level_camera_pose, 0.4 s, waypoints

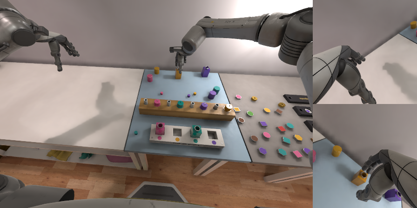R 137 431 644, 1 100 -1, -2 1 100, 58, tips 13 14 134, 26 88 135, 7 88 136, -11 43 71. L -396 304 507, 0 100 0, -7 0 -100, 104, tips 9 10 133, 25 -112 135, 6 -113 135, -11 -113 131. Base. Camera 538, 0 77 64, 100 0 0
R534608411501600499498501600058t500500500i500500500m500500500r500500500 L401576377500600500493500400104t500500500i500500500m500500500r500500500 B500500500

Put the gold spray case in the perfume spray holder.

R537611421500600500498500600058
